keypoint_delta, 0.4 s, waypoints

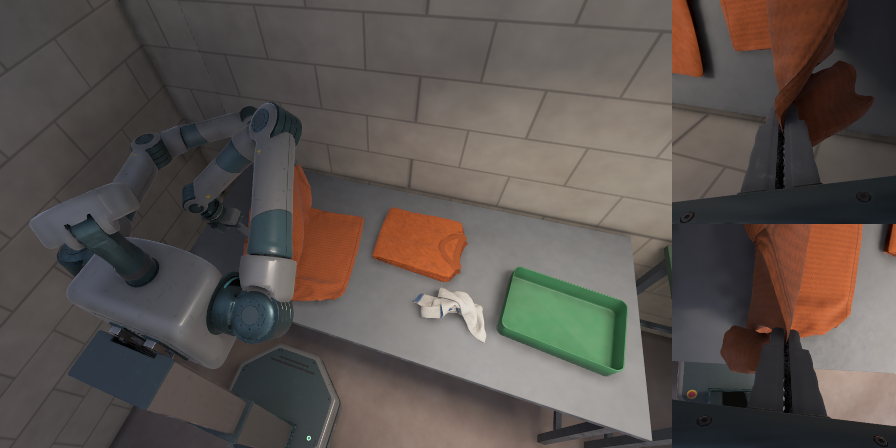R -396 987 671, 31 95 11, 91 -26 -32, 3. L -269 1000 1021, 40 92 7, -90 37 24, 3. Base. Camera 1342, -8 81 58, 100 10 0

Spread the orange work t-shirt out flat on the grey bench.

R535500488505499499496501501 L534501489506497498498500500 B499529500
